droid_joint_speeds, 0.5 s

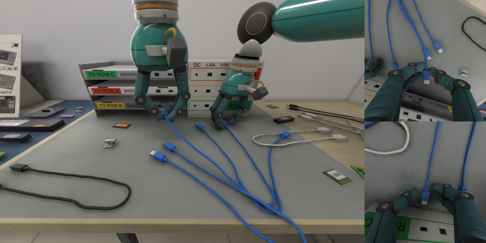R joints 83 52 -65 96 77 -82 -49, 525 -137 18, 7 7 -99, -34 94 4, 28, tips 0 -23 146, 12 22 146, -12 22 147. L joints 97 43 -69 112 80 -91 19, 430 33 92, 11 -1 -99, -34 94 -5, 7, tips 0 16 145, 12 -7 147, -12 -11 146. Torso joints 435. Base. Head 0 29. Camera 194 0 198, 88 0 -48, 0 -100 0

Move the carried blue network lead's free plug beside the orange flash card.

[0.00, 0.00, 0.00, 0.00, 0.00, 0.00, 0.00, 0.86, 0.000, 0.013, -0.001, 0.000, -0.013, 0.000, 0.000, -0.013, 0.000, 0.00, 0.00, 0.00, 0.00, 0.00, 0.00, 0.00, 1.00, 0.000, 0.000, 0.000, 0.000, 0.000, 0.000, 0.000, 0.000, 0.000, 0.000, 0.000, 0.000, 0.000, 0.00, 0.00]
